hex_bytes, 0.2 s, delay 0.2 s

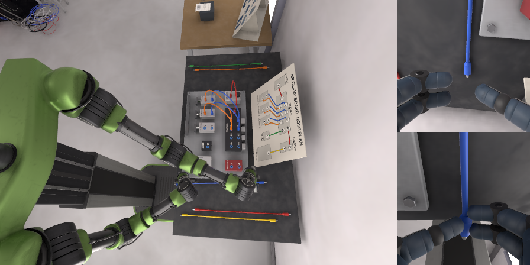R -243 1176 106, -33 94 -9, 13 -5 -99, 4, tips 0 -9 128, 12 12 131, -12 13 132. L 174 1104 111, 33 94 -8, 9 5 99, 24, tips 0 21 130, 12 -20 131, -12 -20 131. Base. Camera 2014, -11 94 33, 99 11 0

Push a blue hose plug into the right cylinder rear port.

74D7EB8277F38057E6FFF80080080080080080080080080085D801878800800800CF2800800800800800800800800800800800800
